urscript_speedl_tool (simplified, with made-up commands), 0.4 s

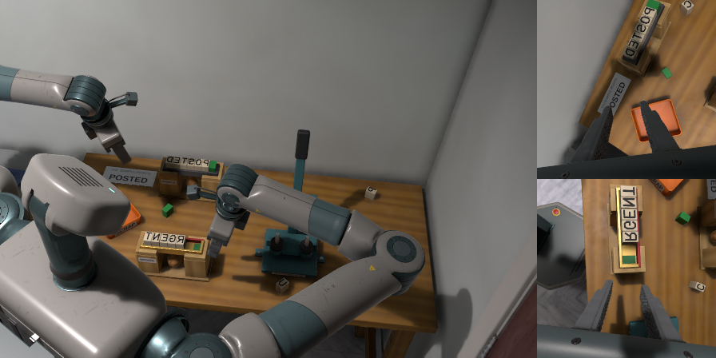R -64 1150 853, -18 97 17, 28 -11 95, 46. L -318 1082 1082, 12 94 32, 49 23 -84, 46. Base. Camera 1290, 4 73 68, 100 -5 0

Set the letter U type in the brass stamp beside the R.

right: speedl(in_tool([-0.264, 0.008, 0.024, -0.17, 0.06, 0.87]), a=5)
right: rq_move(163)
left: speedl(in_tool([0.000, 0.000, 0.000, 0.00, 0.00, 0.00]), a=5)
left: rq_move(163)
set_base([0.000, 0.000, 0.000])
